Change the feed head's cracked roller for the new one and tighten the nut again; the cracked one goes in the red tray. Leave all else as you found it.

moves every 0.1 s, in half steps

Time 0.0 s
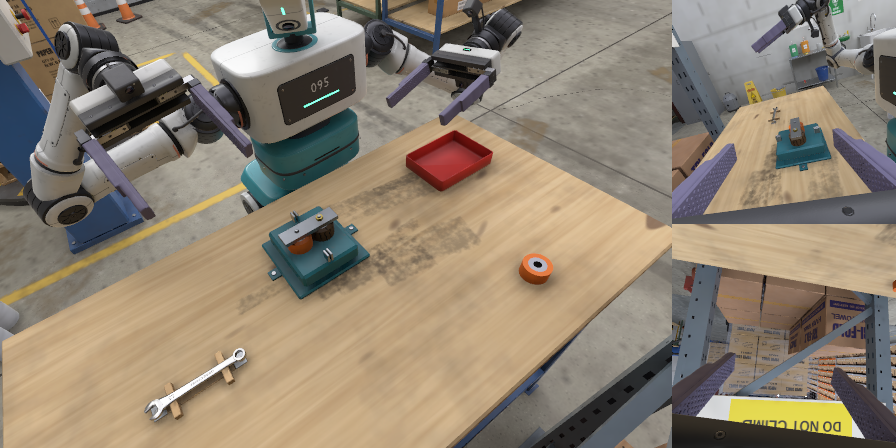C547 R455566335564535432574494567128e365600373 L530595411426525438439514578128e584636502

hold
hold
R503506501505500497500
R507514500513500495500
R513524502519500493500e512508488
R518532503527500491500e519514482
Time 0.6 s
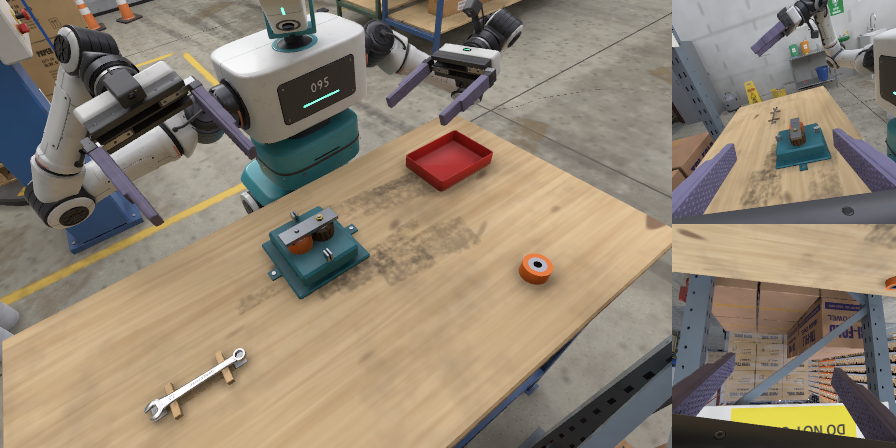C547 R456569335565538435574486566128e366601372 L530595411426525438439514578128e584636502

R525538506535500489500e519514482
R532546511542500489500e523512480
R539550519548500490500e531508474
R545554525550500491500e533512473
R548556534553502494500e543506470
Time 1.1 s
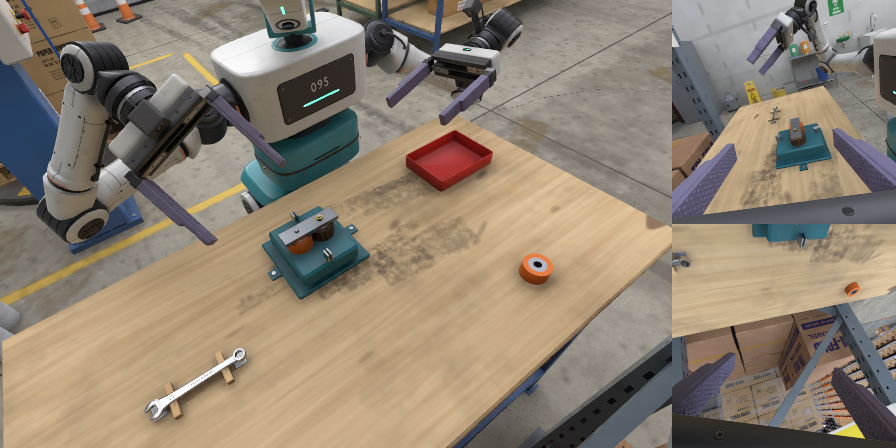C547 R466581339570554454571454553128e373605365 L530595411426525438439514578128e584636502

R551556542556502500500e548504467
R553554550557504506500e552492467
R549554555556506511500e553488468
R545550560553508515500e557482471
R539546563548512523500e557476471
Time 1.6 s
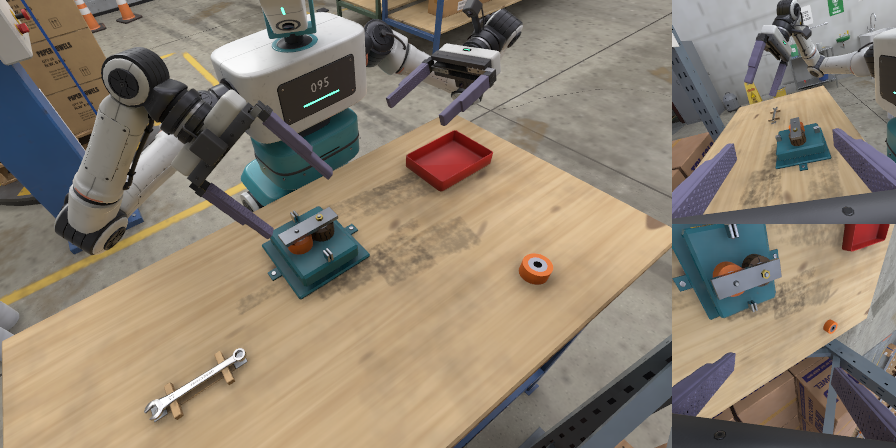C547 R478595351565573481575439523128e388603356 L530595411426525438439514578128e584636502

R532542562542514528500e561466473
R521540559537516531500e558462480 Le500500500
R513538553529520534500e552460486
R504532546521522536500e552452490
R497526539517524536500e550454494
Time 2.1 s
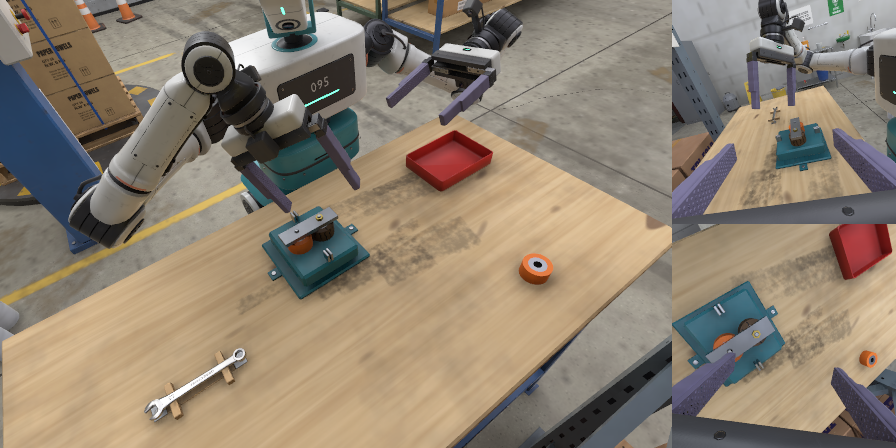C547 R485606367540592502591460490128e404591351 L530595411426525438439514578128e584635502

R492522530511526535500e543456498
R490518522505526532500e536454502
R488512519501524530500e530458503
R487508513499522526500e526462505
R488506507498518520500e519472505
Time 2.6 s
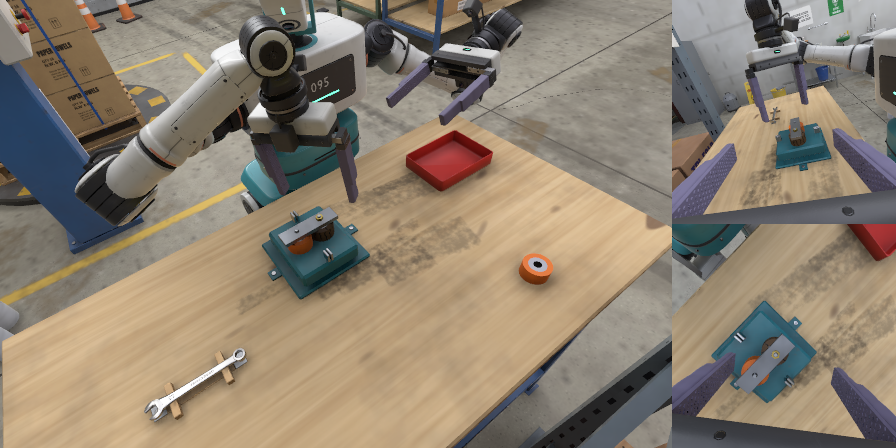C547 R482611374511599502594491466128e414580352 L530595411426525438439514578128e584635502

R491504505498514515500e515476505
R493502504499510510500e509484504
R497502502499506505500e504490502
R497500499
hold
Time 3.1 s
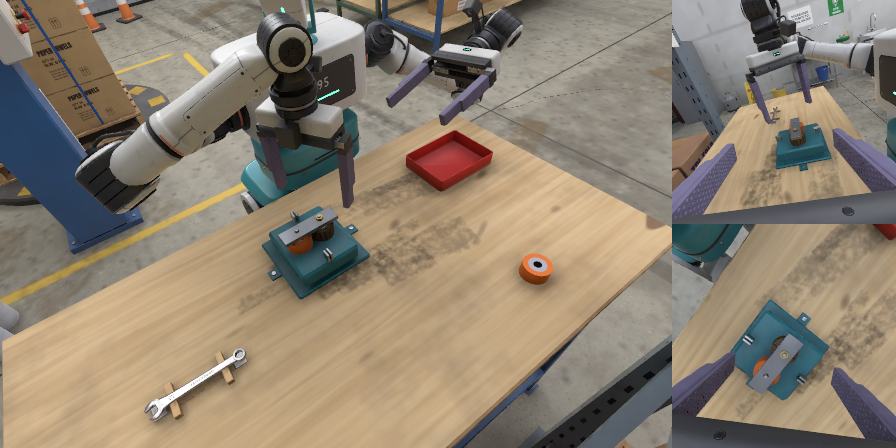C547 R480612375500600500590500456128e416576353 L530595411426525438439514578128e584635502

hold
R500502500500500500460
R500512500500500500460 L497502502503498498500
R500524500500500500460e488502500 L490502503507496496460
R500536500e482498501 L482504506514494492460
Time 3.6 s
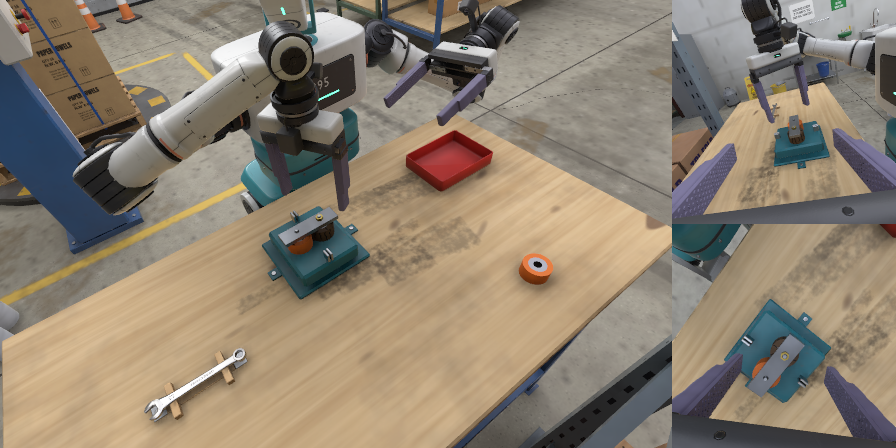C547 R480615375500600500590500456099e415576353 L528596411428529437438512577128e585634502

R500540500499500498460e480498502 L477506509519492489460
R500536500499500498460e485500502 L472508512524490486500
R500526500500498500460e489500502 L470510513528486484460
R500514500500500500475e494498501 L469508514528484484464
L468508517528484484500
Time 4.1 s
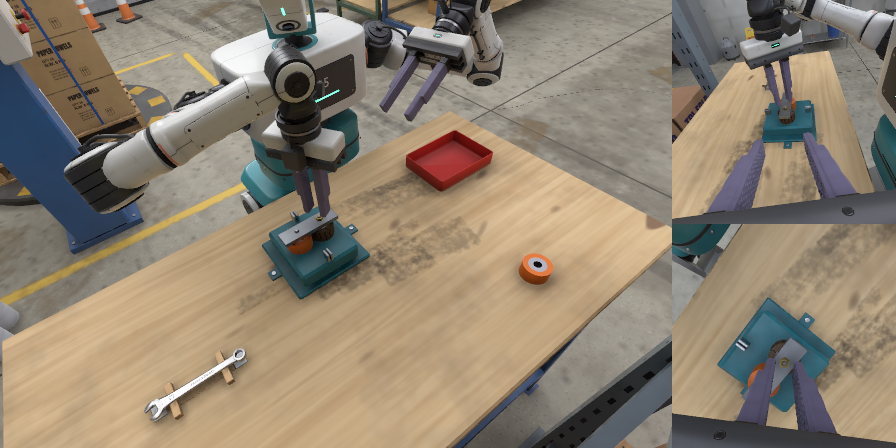C547 R480623375500600500590500456024e411576353 L520598415441553439430504571052e591619497

L468508517528484484500
L470508516528482484500
L473508514523484484500
R500500500 L479506512520486486500
L485504509513490490500
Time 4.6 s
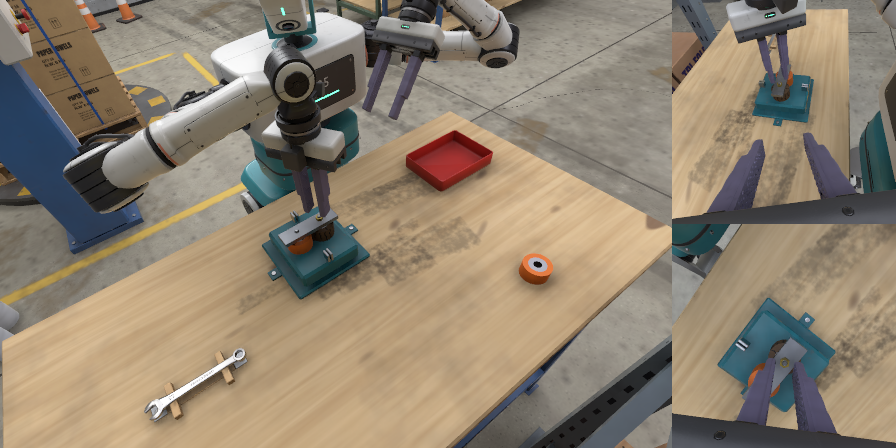C547 R480623375500600500590500456024e411576353 L514600418458572445421500561052e592600483

L490502506509494495500
hold
hold
L500500500500500500500
hold
hold
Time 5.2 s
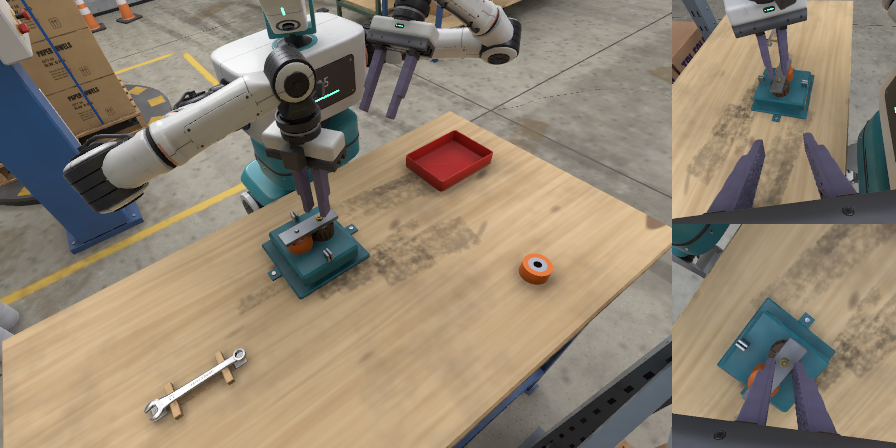C547 R480623375500600500590500456024e411576353 L512600419462576447419500558052e591596480

R500506500
R501510502
R501518502
R503524501503498501500
R502520499
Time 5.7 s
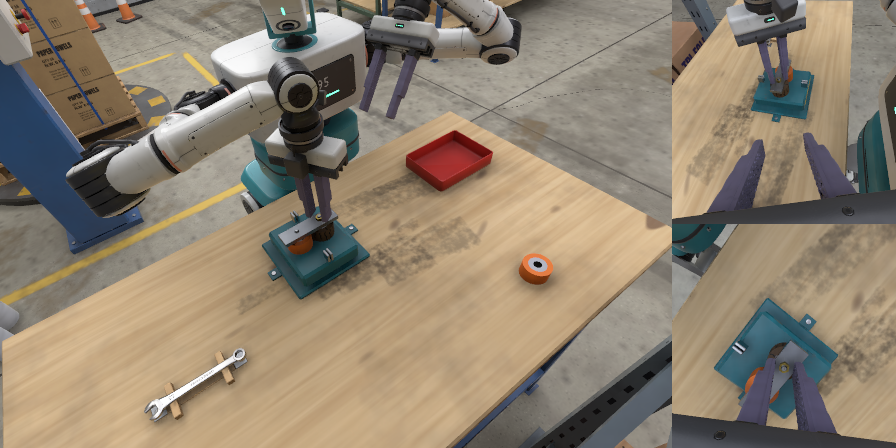C547 R481627375500600501590501457024e411577353 L512600419462576447419500559052e591596480

R500514500500500500500
hold
R500502500
hold
R500500500500500500476
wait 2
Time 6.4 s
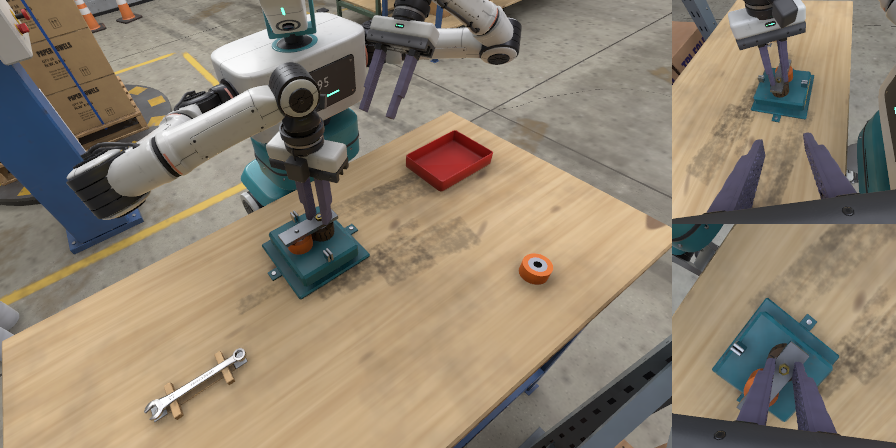C547 R481628375500600500590500457024e411578352 L512600419462576447419500559052e591596480

hold
hold
hold
R500500500500488500500
R500500500500468500500
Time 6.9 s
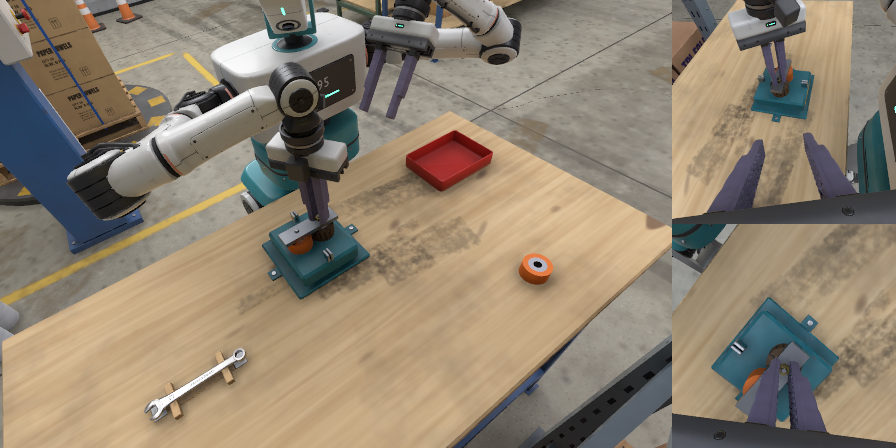C547 R481628375500600500593500463012e411578352 L512600419462576447419500558052e591596480

R500500500500440500500
R500500500500412500500
R500500500500394500500e502504499
R500500500500390500500e497492502
R500500500500390500500
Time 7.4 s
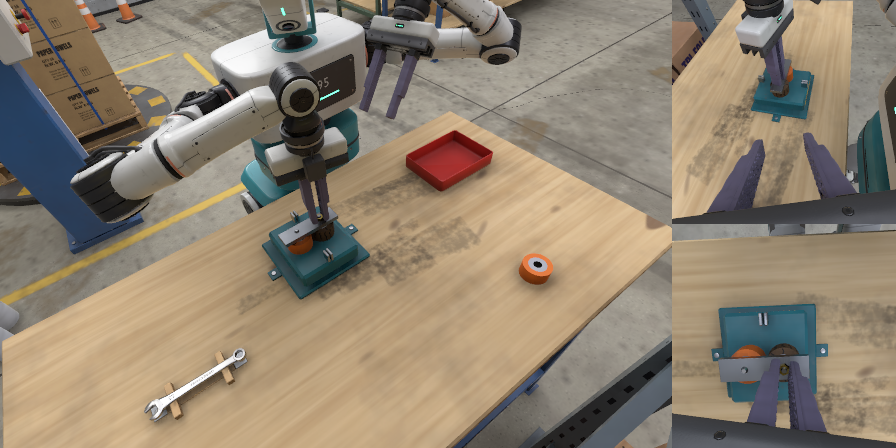C547 R480628375500600500587500549012e412580352 L512600419462576447419500558052e591596480

R500500500500388500500e502502499
R500500500500388500500e498496501
R500502500500390500500
R500502500500390500500e500502500
R500502500500388500500e498496501
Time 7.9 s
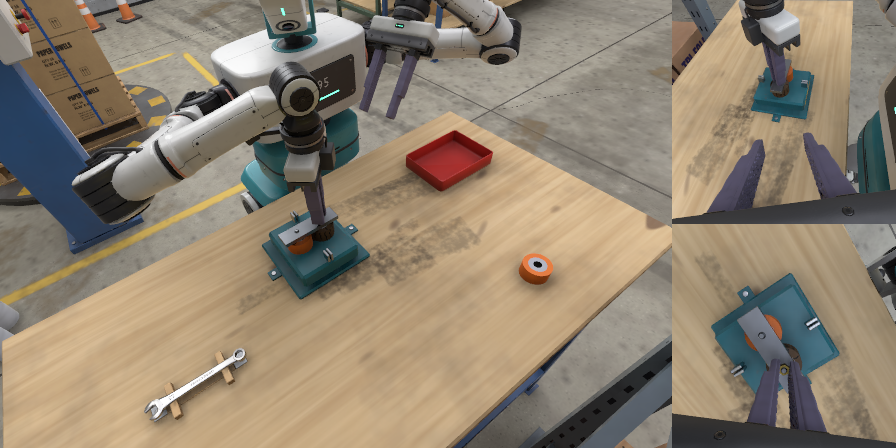C547 R480628375500600500502500600012e412580352 L512600419462576447419500558052e591596480

R500502500500388500500
R500502500500390500500e500502500
R500502500500390500500e497494502
R500502500500388500500
R500502500500388500500e503508498
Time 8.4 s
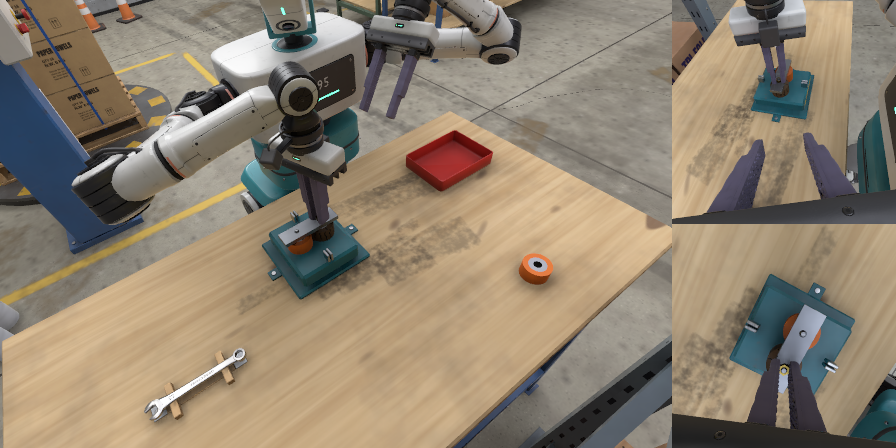C547 R480628375500600499414500551012e412580352 L512600419462576447419500559052e591596480

R500502500500390500500e497494502
R500502500500390500500
R500502500500388500500e503510498
R500502500500388500500e501496502
R500502500500390500500e499492503
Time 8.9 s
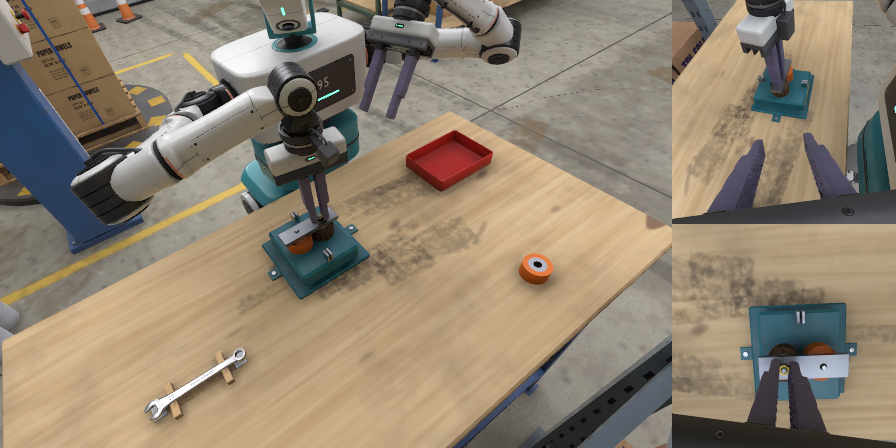C547 R481628375501600500413501451012e412580352 L512600419462576447419500558052e591596480

R500502500500390500500
R500502500498388501500e502502499
R500502500498400501510e499490503
R500502500500424500509
R500502500500452500500
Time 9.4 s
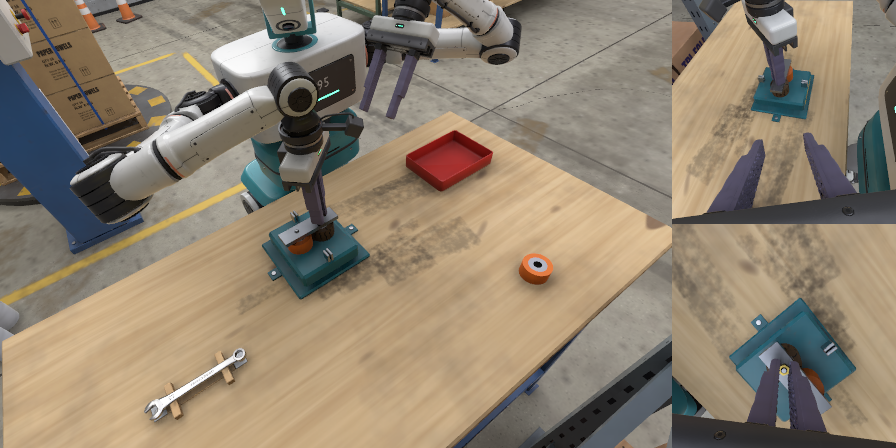C547 R481628375501600500481501402016e411580352 L512600419462576447419500558052e591596481

hold
R500500500500496500500
R500500500
R500500500500500500500
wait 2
R500500500500546500500
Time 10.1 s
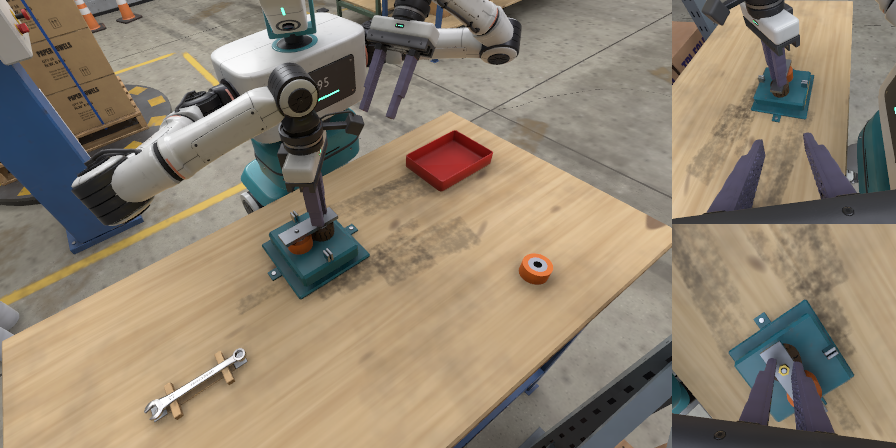C547 R481628375501600500486500401021e412581352 L512600419462576447419500559052e591596480

R500500500500592500500
R500500500500610500500e494480506
R500500500500612500500
R500500500500612500500
R500500500500610500500e494482506
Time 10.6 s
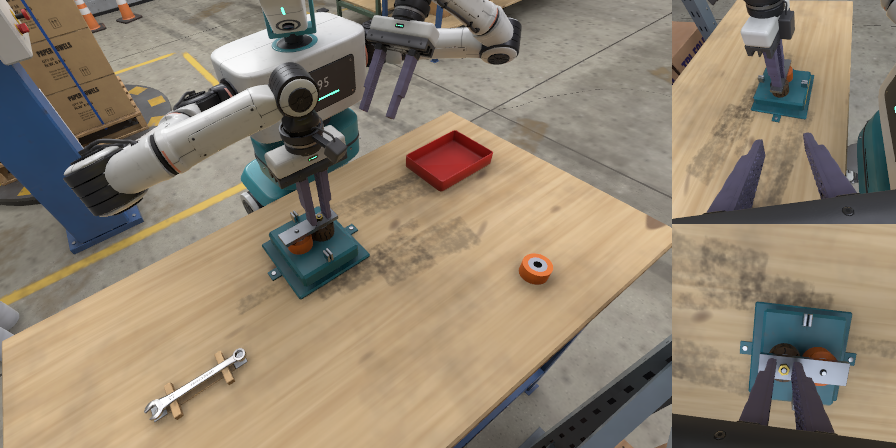C547 R480628375500600500415500447021e411577353 L512600419462576447419500559052e591596480

R500500500500610500500
R500498500500612500500
R500500500502612499500e495482508
R500500500502610499500
R500500500500610500500
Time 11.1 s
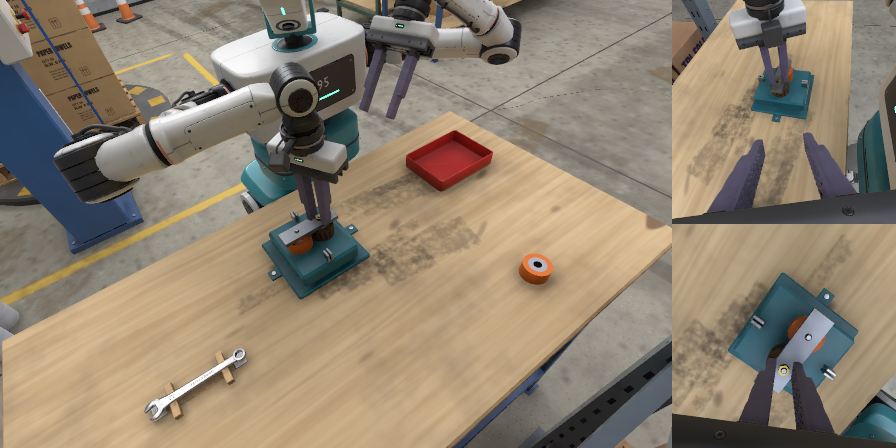C547 R481628375500600500417500556021e409572355 L512600419462576447419500559052e591596480

R500500500500610500500e496480509
R500500500500610500500
R500500500500612500500
R500500500500612500500e496478509
R500500500500610500500
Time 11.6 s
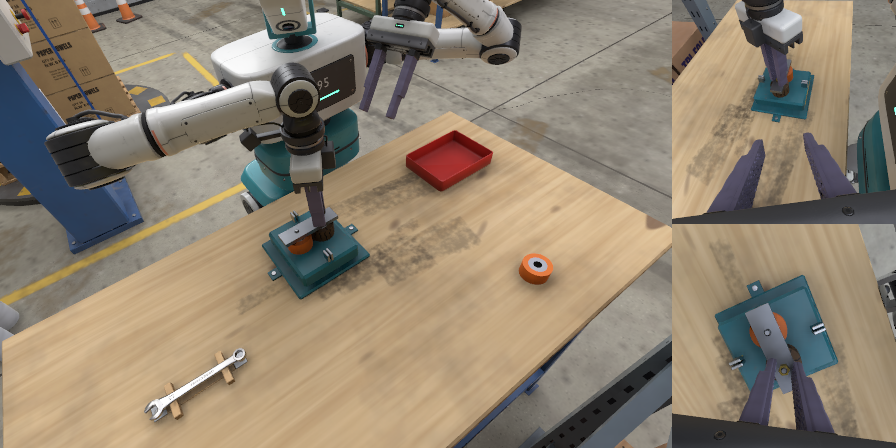C547 R481628375499600500507500600021e408567357 L512600419462576447419500559052e591596480

R500500500500610500500
R500500500500612500500e495480512 L500500500
R500500500500612500500
R500498500500610500500
R500500500500610500500e498476513
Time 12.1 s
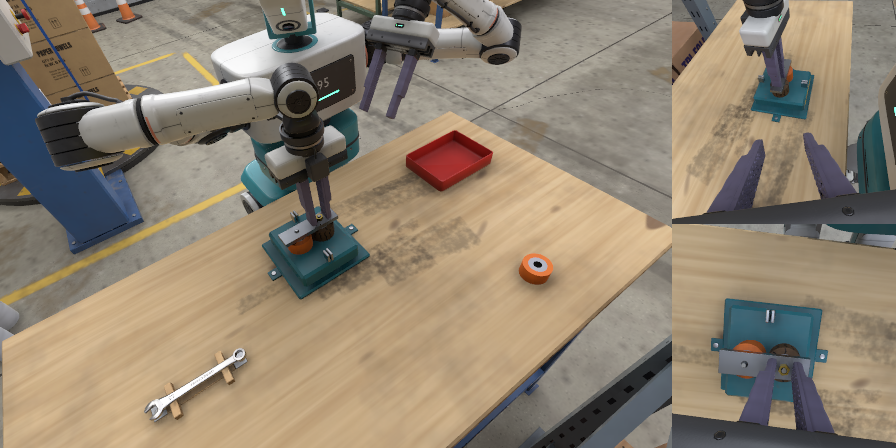C547 R480628375500600501590500544021e407562360 L512600419462576447419500558052e591596480

R500500500500610500500
R500500500498610501500
R500500500500608500479
R500500500500588500500e498478515
R500500500500562500500
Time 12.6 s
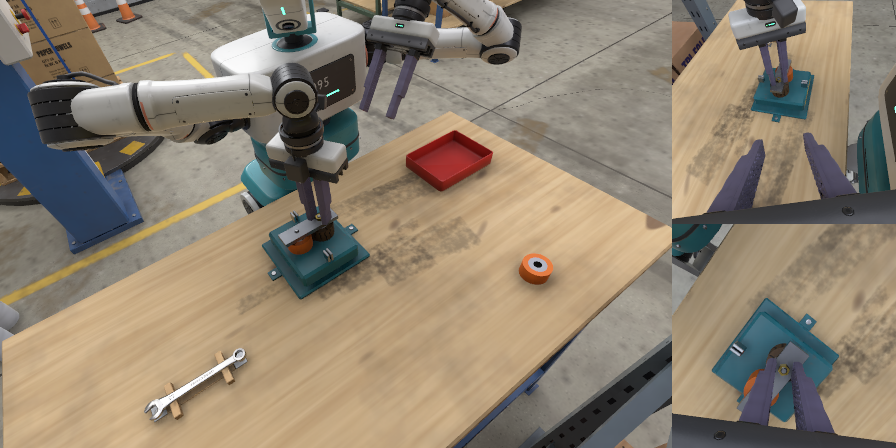C547 R481628375500600500590500456021e406555363 L512600419462576447419500559052e591596481

R500500500500534500500
R500500500
hold
hold
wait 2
R500500500500454500500
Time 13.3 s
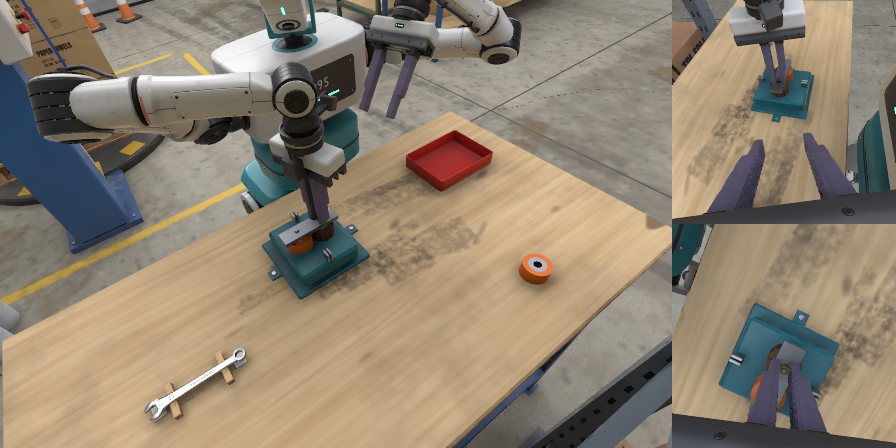C547 R481628375500600500579500438012e406554364 L512600419462576447419500559052e591596480

R500500500500406500500
R500500500500390500500e504522486
R500500500500390500500
R500500500500390500500
R500500500500390500500e504520486
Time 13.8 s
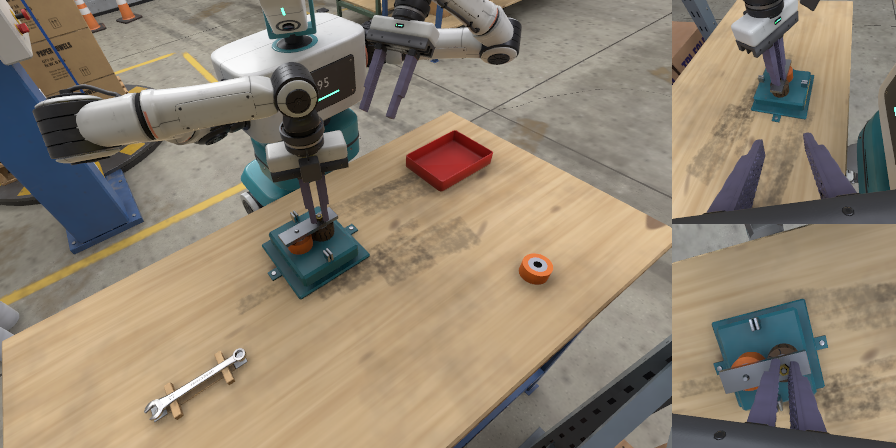C547 R480628375500600500596500530012e407561360 L512600419462576447419500558052e591596480

R500500500500390500500
R500500500500388500500
R500500500500388500500e502518492
R500500500500390500500
R500500500500390500500
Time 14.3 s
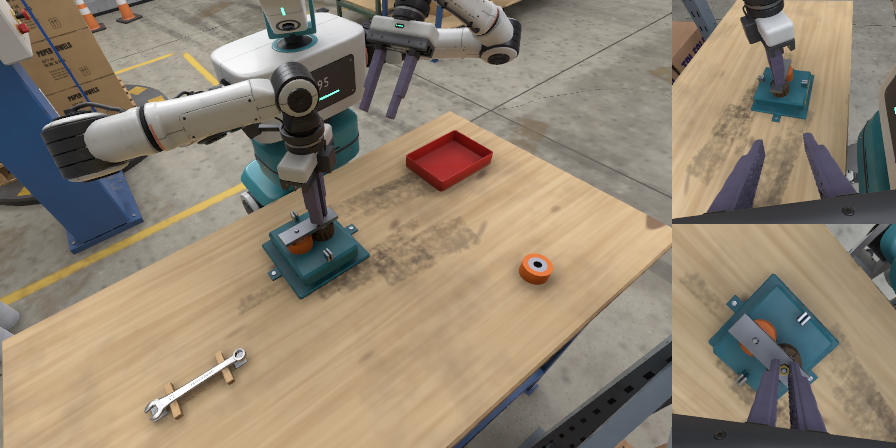C547 R480628375499600500522500597012e408566357 L512600419462576447419500558052e591596480

R500502500500388500500
R500502500500388500500e502516492
R500502500500390500500
R500502500500390500500
R500502500500388500500e503518494
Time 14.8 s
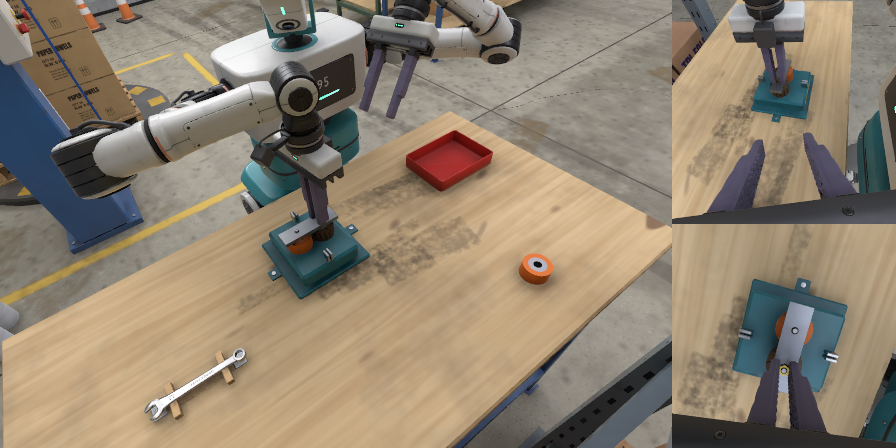C547 R480628375500600499427500568012e409571355 L512600419462575447419500559052e591596481

R500502500500388500500
R500502500500390500500
R500502500500390500500e504516495
R500502500500390500500
R500502500501388502500
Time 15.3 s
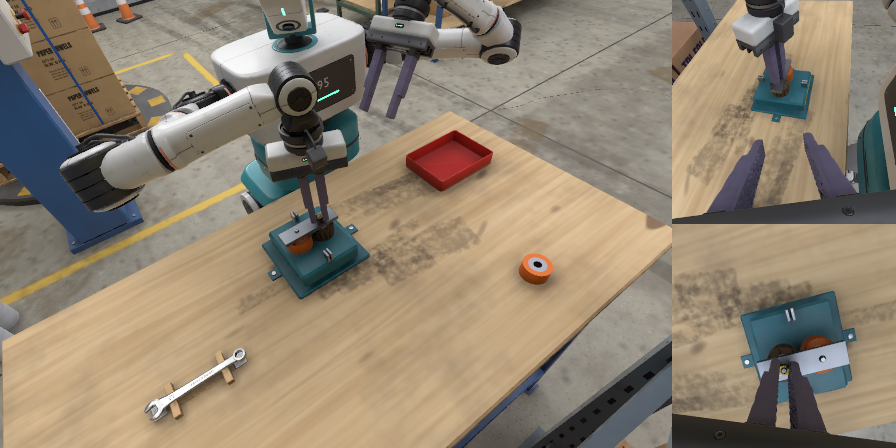C547 R481628375501600499404500471012e410576353 L512600419462576447419500558052e591596480

R500502500501388502500e506514494
R500502500500390500500
R500502500500394500510
R500502500500412500509
R500502500500436500500
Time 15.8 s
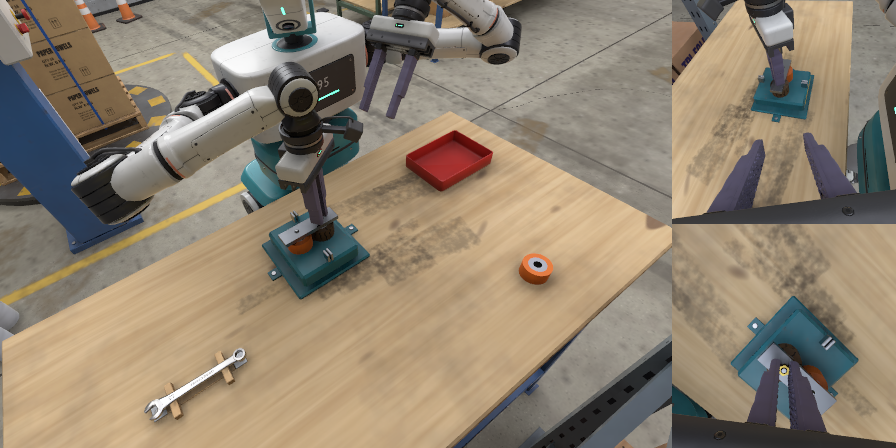C547 R481628375500600500464500407012e412581352 L512600419462576447419500559052e591596480

R500502500500466500500e500500500
hold
hold
R500500500500500500500
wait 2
R500500500500546500500
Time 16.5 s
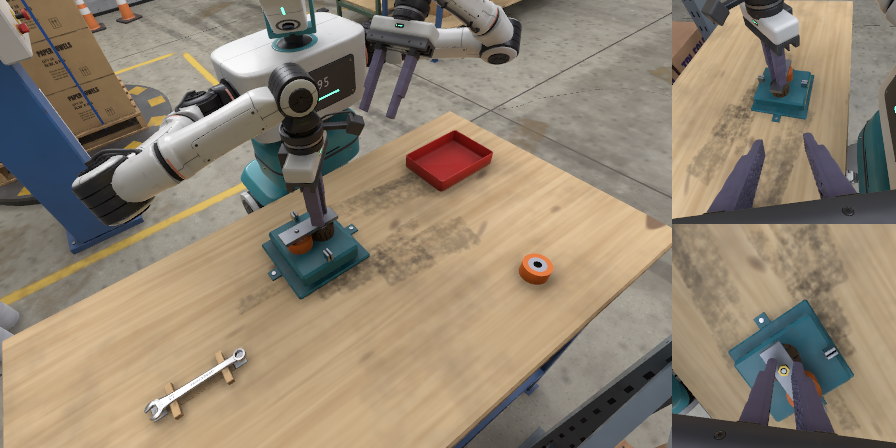C547 R481628375500600500486500401021e412581352 L512600419462576447419500559052e591596481

R500500500500594500500
R500500500500610500500e494482506
R500500500500610500500
R500500500500612500500
R500500500500612500500e494480506
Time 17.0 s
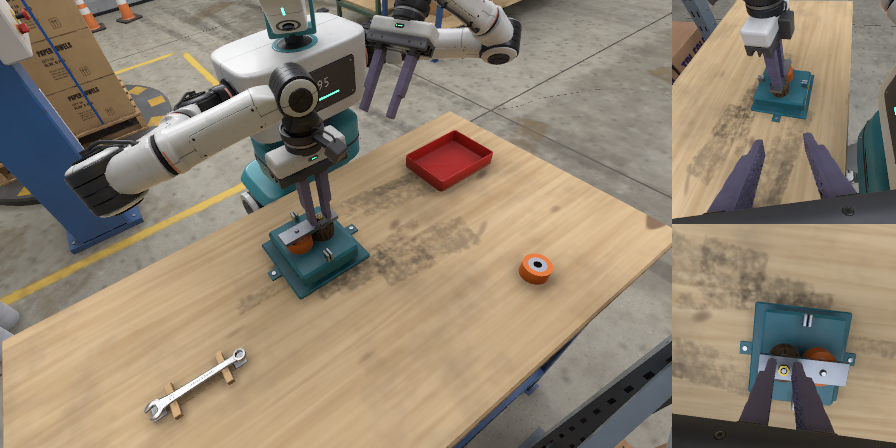C547 R481628375500600500410500456021e411577353 L512600419462576447419500558052e591596480

R500500500500610500500
R500500500500610500500
R500500500500610500500e492482507
R500500500500612500500
R501500502500612500500
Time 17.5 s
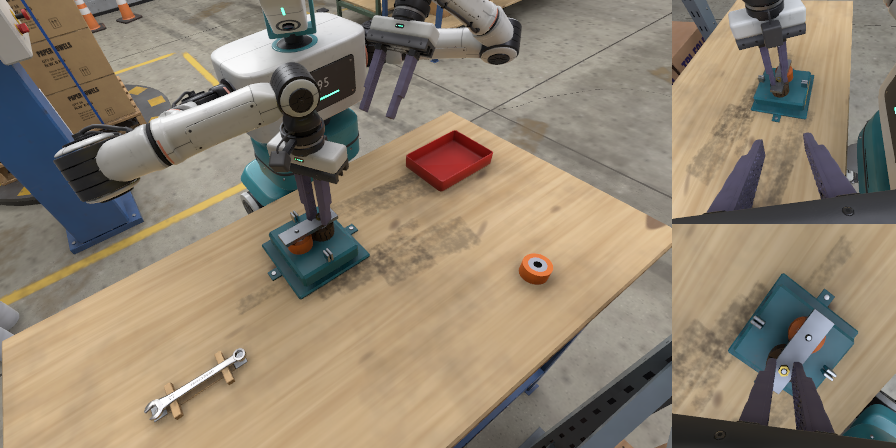C547 R481628375499600500417500556021e410572355 L512600419462576447419500558052e591596480

R500500500500610500500e492482507
R500498500499610498500
R500500500499612498500
R500500500500612500500e493480509
R500500500500610500500
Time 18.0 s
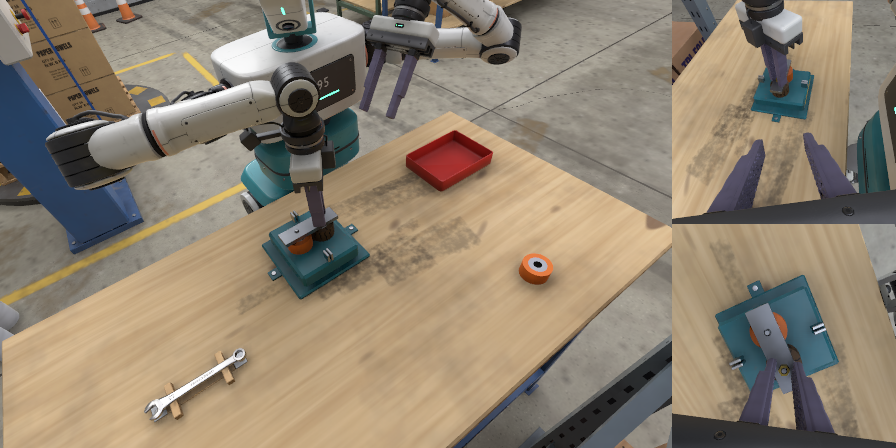C547 R481628375500600500507500600021e408567357 L512600419462576447419500559052e591596480

R500500500500610500500
R500500500500610500500e493480511
R500500500500610500500
R501500502500612500500
R500500500500612500500e496476514
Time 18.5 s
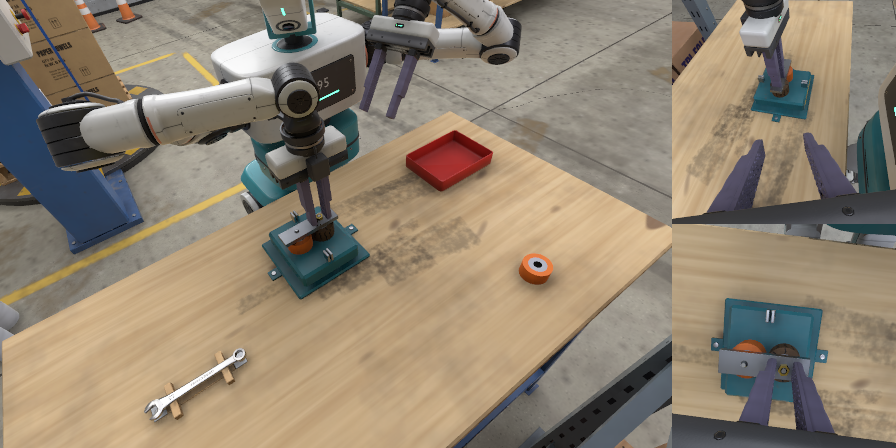C547 R481628375500600500590500544021e407562360 L512600419462576447419500558052e591596480

R500500500500610500500
R500498500500610500500
R500500500500606500479
R500500500500588500500e498478515
R500500500500564500500
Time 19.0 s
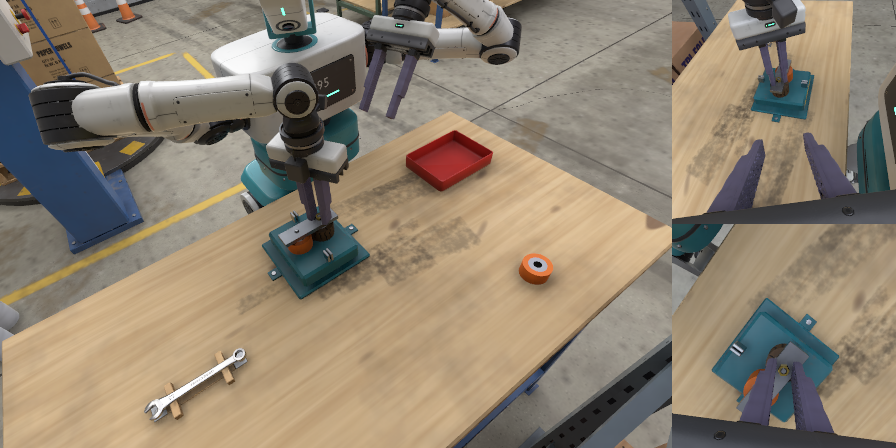C547 R480628375500600501587500451014e406556363 L512600419462576447419500559052e591596480

R500500500500534500500
hold
hold
hold
hold
R500500500500454500500
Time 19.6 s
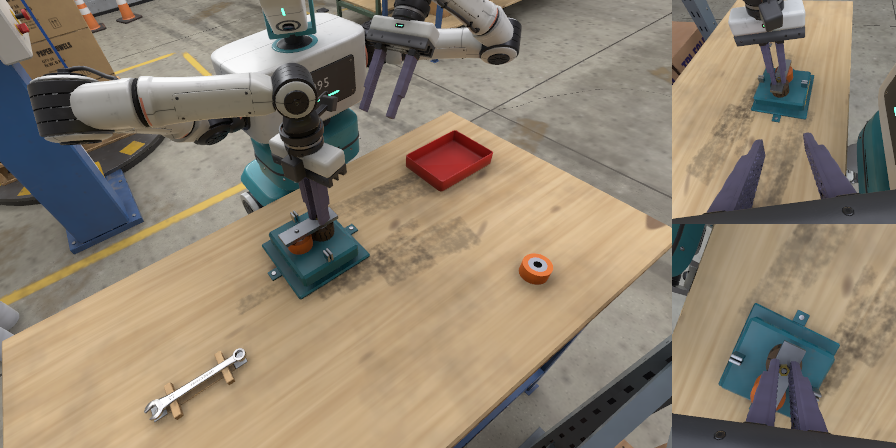C547 R481628375500600501579500438014e406555364 L512600419462576447419500559052e591596480

R500500500500408500500
R500500500500390500500
R500500500500390500500e502518487
R500500500500390500500
R500500500500388500500
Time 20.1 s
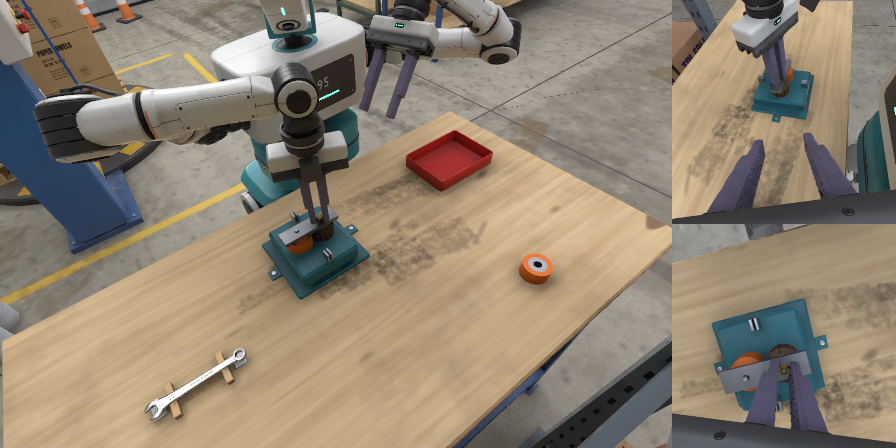C547 R480628375499600500596500529014e407560360 L512600419462576447419500559052e591596480

R500500500500388500500
R500500500500390500500e501518490
R500500500500390500500
R500500500500388500500
R500500500500388500500e502518492
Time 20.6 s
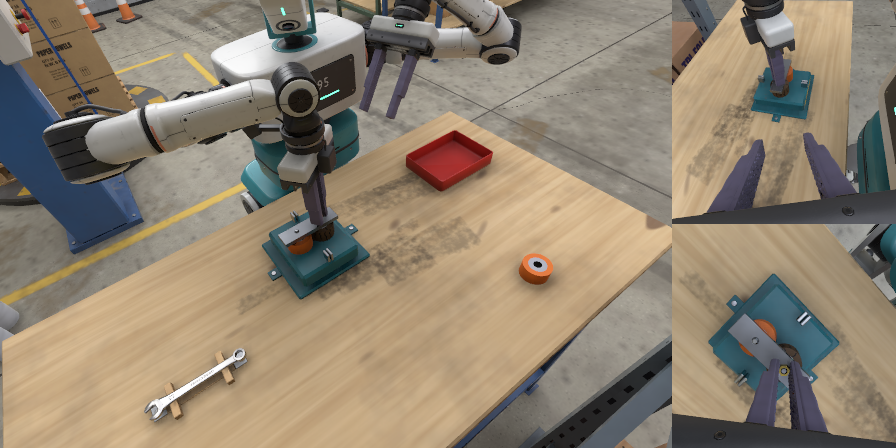C547 R480628375499600500522500598014e408567357 L512600419462576447419500558052e591596480

R500500500500390500500
R500500500500390500500
R500500500500390500500e502516492
R500500500500388500500
R500500500500388500500
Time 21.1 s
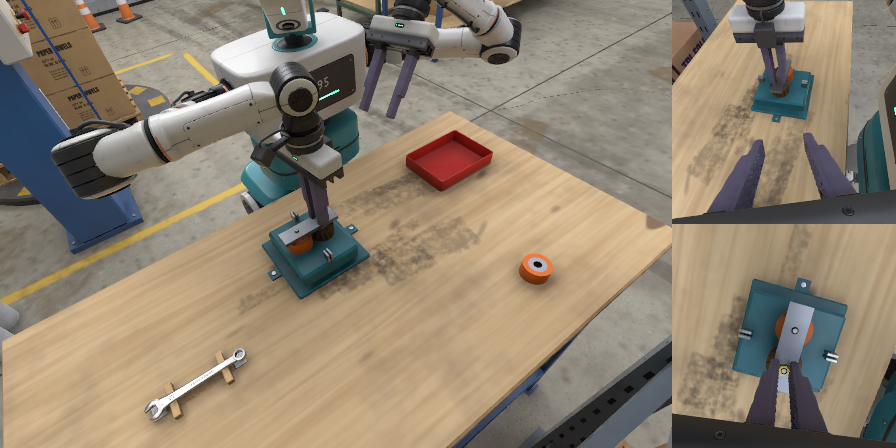C547 R480628375500600499434500575014e409571355 L512600419462575447419500559052e591596480

R500500500500390500500e503518494
R500500500500390500500
R500500500500390500500e504514495
R500500500500388500500
R500500500500388500500
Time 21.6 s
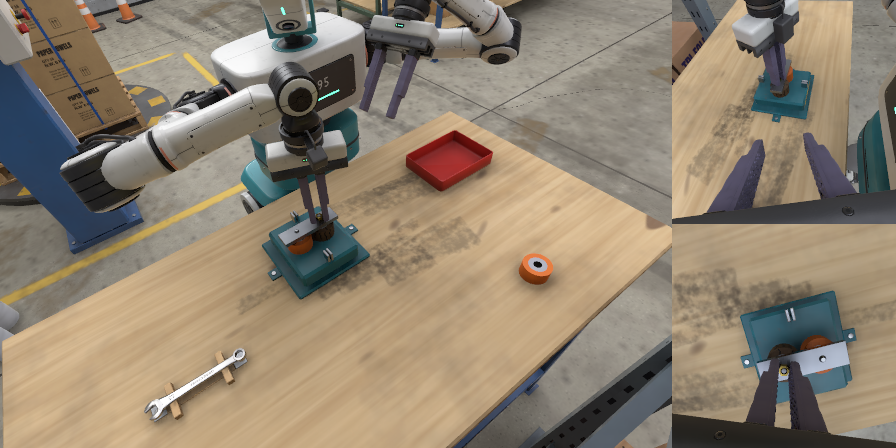C547 R481628375500600500405500470014e410576353 L512600419462576447419500558052e591596480

R500500500500390500500e504516495
R500500500500390500500
R500500500500392500510
R500500500500412500507e505510497
R500502500500438500500
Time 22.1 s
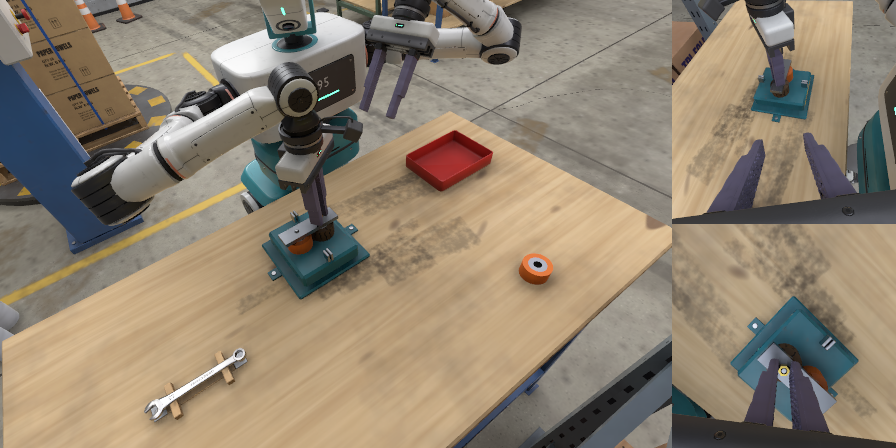C547 R481628375501600500465500406016e412580352 L512600419462576447419500558052e591596480

R500502500500466500500
hold
hold
hold
hold
hold
